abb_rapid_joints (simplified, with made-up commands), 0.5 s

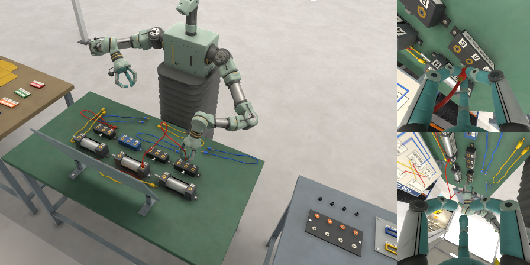R joints 65 59 -42 133 -108 80 72, 421 -135 351, 31 70 -65, -91 41 0, 27, tips 0 -21 133, 19 11 133, -19 10 133. L joints 40 47 -43 113 82 -105 66, 519 262 93, 37 -10 -92, -89 23 -39, 10, tips 0 12 145, 12 -7 145, -11 -6 145. Torso joints 434. Base. Camera 1331 688 1234, -64 -29 -71, -46 88 6
T_ROB_R: MoveAbsJ [65.1,59.5,-42.2,133.3,-107.9,79.9,71.7], v10, fine, tool0;
T_ROB_R: g_MoveTo 26.8;
T_ROB_R: Set_thumb [0.0,-21.3,132.7];
T_ROB_R: Set_index [18.6,10.8,132.5];
T_ROB_R: Set_middle [-18.7,10.5,132.8];
T_ROB_L: MoveAbsJ [39.7,46.8,-43.2,112.8,82.4,-105.2,65.6], v10, fine, tool0;
T_ROB_L: g_MoveTo 9.7;
T_ROB_L: Set_thumb [0.0,12.1,144.5];
T_ROB_L: Set_index [11.7,-6.6,145.4];
T_ROB_L: Set_middle [-11.3,-6.4,145.4];
Set_torso [434.0];
Set_base [0.0,0.0,0.0];

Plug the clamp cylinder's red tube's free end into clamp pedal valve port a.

T_ROB_R: MoveAbsJ [65.0,59.4,-42.2,133.2,-107.9,79.9,71.7], v10, fine, tool0;
T_ROB_R: g_MoveTo 27.0;
T_ROB_R: Set_thumb [0.0,-21.5,132.3];
T_ROB_R: Set_index [18.3,10.7,132.1];
T_ROB_R: Set_middle [-19.5,11.1,132.9];
T_ROB_L: MoveAbsJ [39.7,46.6,-43.3,112.7,82.1,-105.2,65.8], v10, fine, tool0;
T_ROB_L: g_MoveTo 21.4;
T_ROB_L: Set_thumb [0.0,-9.4,131.0];
T_ROB_L: Set_index [-22.2,8.6,118.3];
T_ROB_L: Set_middle [21.6,8.1,120.3];
Set_base [0.0,0.1,0.0];
